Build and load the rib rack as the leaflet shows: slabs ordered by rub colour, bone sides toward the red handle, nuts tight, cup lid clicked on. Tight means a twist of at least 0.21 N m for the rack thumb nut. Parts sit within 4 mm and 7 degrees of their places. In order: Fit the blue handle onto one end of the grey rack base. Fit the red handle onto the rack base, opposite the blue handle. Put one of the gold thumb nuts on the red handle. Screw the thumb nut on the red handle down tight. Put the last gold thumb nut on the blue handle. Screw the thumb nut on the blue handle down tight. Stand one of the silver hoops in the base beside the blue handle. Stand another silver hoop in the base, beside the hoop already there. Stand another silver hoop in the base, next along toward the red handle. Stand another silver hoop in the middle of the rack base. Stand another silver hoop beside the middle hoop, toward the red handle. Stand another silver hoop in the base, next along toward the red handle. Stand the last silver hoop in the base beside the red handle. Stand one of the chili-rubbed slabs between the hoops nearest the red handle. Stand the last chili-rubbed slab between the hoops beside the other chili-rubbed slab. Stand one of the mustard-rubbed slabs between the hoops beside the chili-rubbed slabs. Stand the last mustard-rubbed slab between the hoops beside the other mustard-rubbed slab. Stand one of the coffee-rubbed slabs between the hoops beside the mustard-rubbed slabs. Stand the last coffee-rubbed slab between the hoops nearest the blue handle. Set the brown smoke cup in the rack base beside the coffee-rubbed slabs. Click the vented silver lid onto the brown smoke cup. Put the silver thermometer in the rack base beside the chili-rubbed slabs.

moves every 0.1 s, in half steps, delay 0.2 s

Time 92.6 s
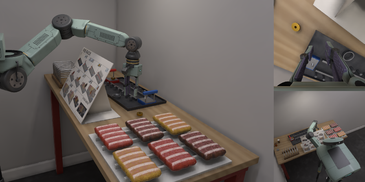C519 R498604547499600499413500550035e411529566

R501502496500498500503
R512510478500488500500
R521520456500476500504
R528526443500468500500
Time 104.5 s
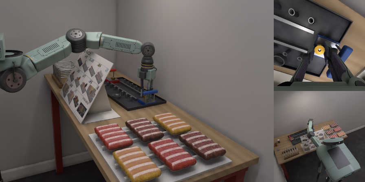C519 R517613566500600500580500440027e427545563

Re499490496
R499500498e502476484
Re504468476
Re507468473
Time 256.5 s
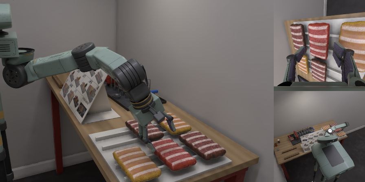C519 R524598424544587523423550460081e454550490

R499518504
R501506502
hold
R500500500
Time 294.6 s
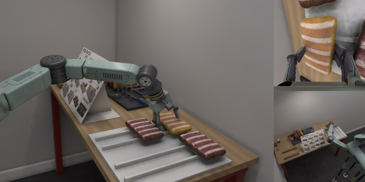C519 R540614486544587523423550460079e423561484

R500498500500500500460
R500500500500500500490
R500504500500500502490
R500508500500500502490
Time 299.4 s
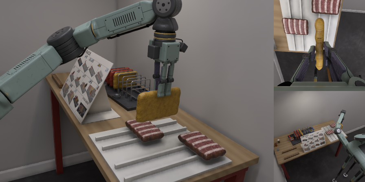C519 R521559432500600500552500415025e442533459

B502507500
B503510500
B504512500
B505515500
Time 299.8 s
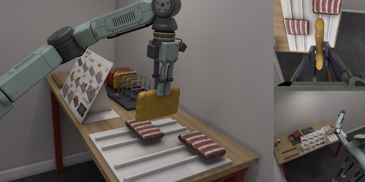C519 R520559434500600500552500415025e441533462

B506518500
B506521500
B507523500
B508526500
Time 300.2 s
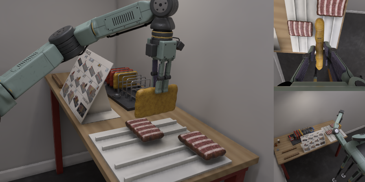C519 R519559442500600500552500415025e440533469

B509528500
B509530500
B510532500
B510534500
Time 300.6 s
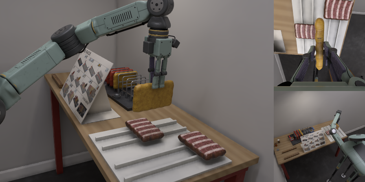C519 R518559454500600500552500415025e439533482

B511537500
B512538500
B512540500
B512541500
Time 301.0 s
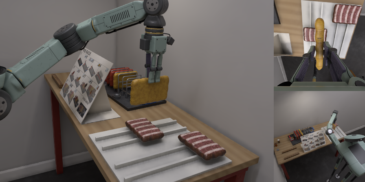C519 R515559472500600500552500415025e436533497

B513543499
B514543500
B514544500
B514546500
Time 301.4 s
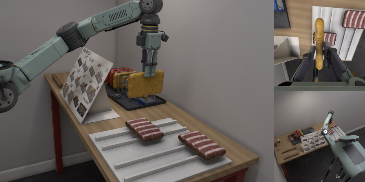C519 R512559488500600500552500415025e433533516

B514546500
B514546500
B514547500
B514547500
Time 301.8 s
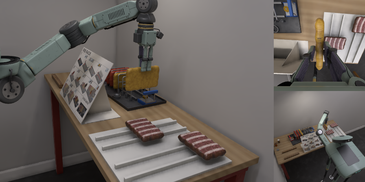C519 R509559509500600500552500415025e430533536

B514546500
B515547499
B515547499
B514546500
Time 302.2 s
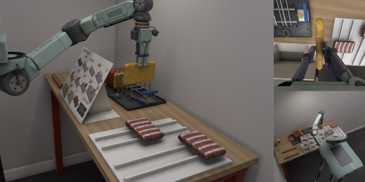C519 R506559529500600500552500415025e427533557

B514545500
B513543500
B513543500
B512541500
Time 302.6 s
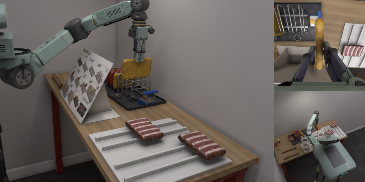C519 R503559549500600500552500415025e425533576

B512540500
B512539500
B512537500
B511535500
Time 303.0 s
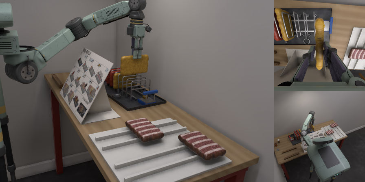C519 R501559567500600500552500415025e422533594

B510533500
B509532500
B509530500
B508526500
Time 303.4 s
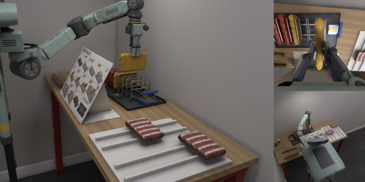C519 R498559581500600500552500415025e420533609

B508524500
B507521500
B506519500
B505516500
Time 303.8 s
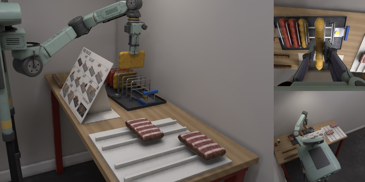C519 R497559592500600500552500415025e418533620

B504514500
B503511500
B502508500
B502505500
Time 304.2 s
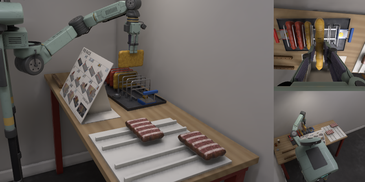C519 R496559599500600500552500415025e417533626

hold
hold
hold
hold
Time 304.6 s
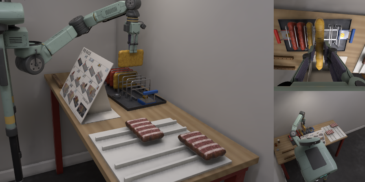C519 R496559600500600500552500415025e417533627

hold
R500514502
R499528506
R498534508
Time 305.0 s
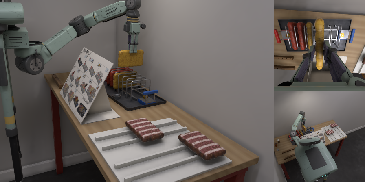C519 R496560600500600500552500415025e417533628

R496528507500498500500
R497516503
hold
hold
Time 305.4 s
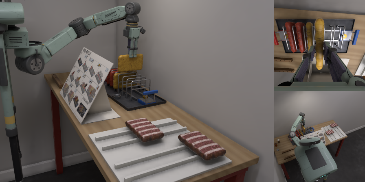C519 R495566601500600500553500415025e416536631

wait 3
R500496498
hold
hold
R498496500
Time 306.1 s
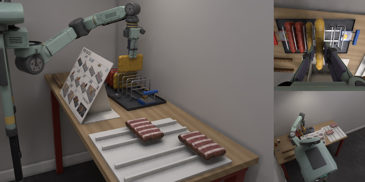C519 R496566601500600500553500415025e416536631

hold
R500500500
R500520500
R500542500
R500562502
R498574501
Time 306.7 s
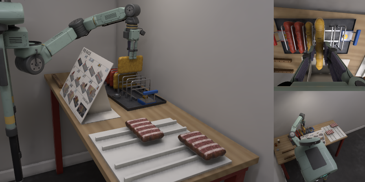C519 R496571601500600500553500415025e415538632

R498574500
R500566500
R500548500
R500530500
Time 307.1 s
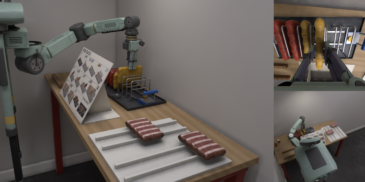C519 R496587601500600500553500415025e414544637

R500510500
R498500500
hold
hold
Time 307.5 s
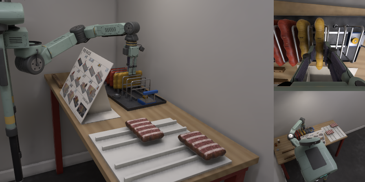C519 R495591601500600500553500415025e414546638

R500498500500500500510
hold
hold
hold
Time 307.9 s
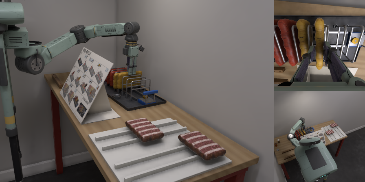C519 R495591601500600500553500415033e414546638

R500502500
R500502500500500502490
hold
R500500500500500500500
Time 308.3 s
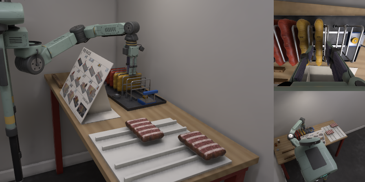C519 R495591601500600500553500415033e415546638

hold
hold
hold
Re497488497
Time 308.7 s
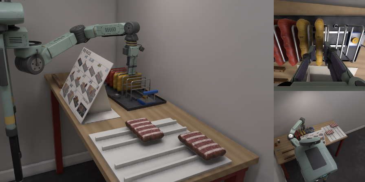C519 R495591601500600500553500415025e415546638

Re490464489
Re484444482
Re484438475
Re484440473
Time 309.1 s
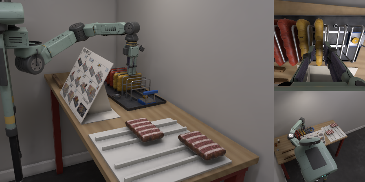C519 R495591601500600500553500415025e413540636

Re486446472
hold
Re496486491
hold
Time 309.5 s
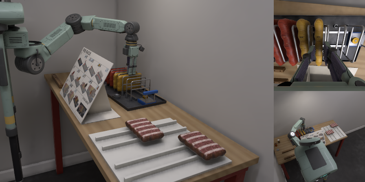C519 R495591601500600500553500415025e410530631

hold
hold
R500500500500500500503
R501478496502508500500
R499450487506516501507
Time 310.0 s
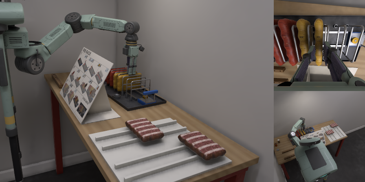C519 R495591601500600500553500415025e410529630

R501442465507526504500
R500458444509532504512
R501480422511534505500
R501496407511536505505
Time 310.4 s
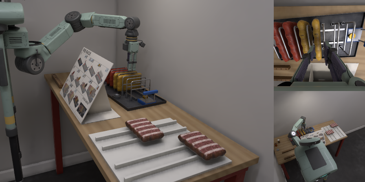C519 R495582596499600504540504409032e413527626

R500504395512536503500
R501510391512536501505
R501512389512536501500
R501514389510536500506
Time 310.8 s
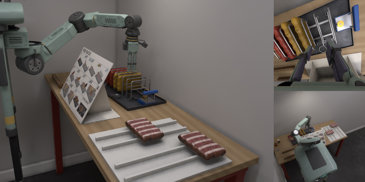C519 R496581573499599514512514402044e422527616

R502514387510536500500
R501512391511534499506
R501512391511534497500
R501512389509536496505
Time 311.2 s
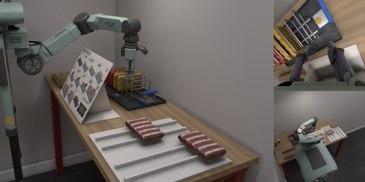C519 R496584550503597522486522403054e432528602

R502512387509536496500
R503512391509534496505
R503512389510534494500
R501514389510536494505
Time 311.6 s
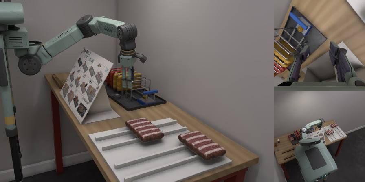C519 R496586529510596527466529411060e439530584

R502514385510536494500
R503512389508536492505
R502512387506536491500
R502512387506536491506
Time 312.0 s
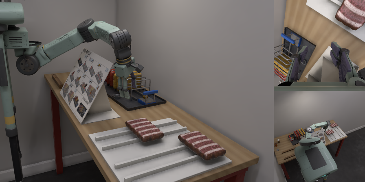C519 R497589505521593531446537425068e442534565

R504514387506536491500
R503514389507536489505
R506520403507536489500
R512528420504534491500
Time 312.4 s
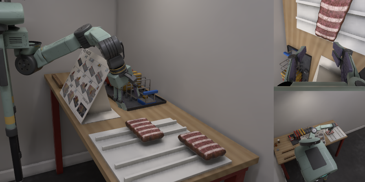C519 R497592482534590528430544443077e441540545

R520540445502524492500
R525548473
R521538491
R513520499
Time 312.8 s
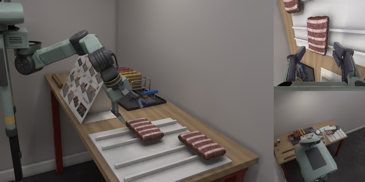C519 R499598467544587524423550460080e440546536

R502502500
hold
hold
Re495488497
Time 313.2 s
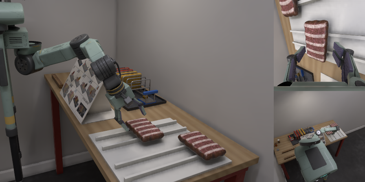C519 R502602466545586523424550459080e441547536

R500500500e485474492
Re481466487
Re479466486
Re477468486
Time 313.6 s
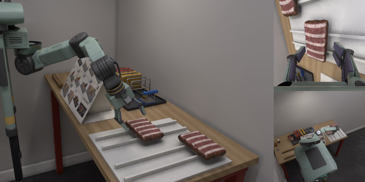C519 R502602466545586523424550459080e438543534

Re475470483
Re475472483
hold
hold
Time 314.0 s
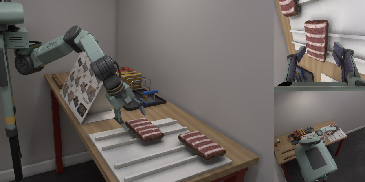C519 R502602466545586523424550459080e433536531

hold
R502502500
R509514504
R518528511
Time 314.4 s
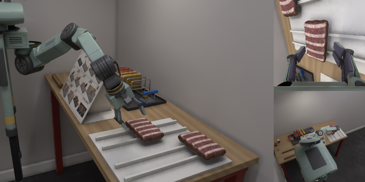C519 R502602466544586523424550459080e433536531

R523536514
R522536512
R520532509
R518524509
